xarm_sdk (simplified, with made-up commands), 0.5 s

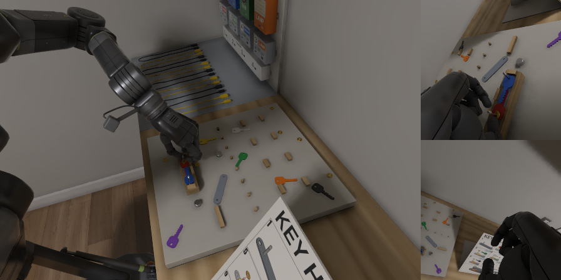R 298 46 563, 0 0 -100, 100 0 0, 11, tips 18 29 106, 17 65 108, 6 44 74, -10 40 66, -21 39 60. L 355 215 56, 0 0 -100, -89 45 0, 7, tips 17 -31 106, 18 -63 108, 6 -44 72, -10 -40 63, -22 -39 58. Base. Camera 472 -204 533, -8 71 -70, 99 -1 -12
right.set_servo_cartesian([298.0, 46.1, 562.8, -179.9, 0.2, 90.0])
right.set_gripper_position(98)
right.move_thumb(17.6, 28.5, 106.4)
right.move_index(17.4, 65.3, 107.7)
right.move_middle(6.1, 43.8, 74.2)
right.move_ring(-10.2, 40.0, 66.3)
right.move_little(-21.0, 39.1, 60.0)
left.set_servo_cartesian([355.0, 214.8, 56.4, -180.0, 0.0, -116.6])
left.set_gripper_position(64)
left.move_thumb(17.2, -31.1, 106.2)
left.move_index(17.8, -62.5, 107.8)
left.move_middle(6.3, -44.1, 71.8)
left.move_ring(-9.8, -39.7, 62.9)
left.move_little(-21.6, -39.1, 57.8)
base.move(0.0, 0.0, 0.0)

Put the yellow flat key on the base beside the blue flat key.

right.set_servo_cartesian([297.8, 45.8, 562.8, -179.9, 0.2, 90.0])
right.set_gripper_position(99)
right.move_thumb(17.8, 27.8, 106.5)
right.move_index(17.3, 65.4, 107.7)
right.move_middle(6.1, 43.9, 74.8)
right.move_ring(-10.3, 40.8, 65.9)
right.move_little(-20.4, 38.8, 59.9)
left.set_servo_cartesian([369.6, 249.1, 92.8, -180.6, -0.1, -134.3])
left.set_gripper_position(65)
left.move_index(17.5, -62.2, 107.6)
left.move_middle(6.3, -43.9, 74.3)
left.move_ring(-9.8, -39.9, 65.6)
left.move_little(-20.8, -39.1, 59.1)
base.move(0.0, -0.1, 0.0)
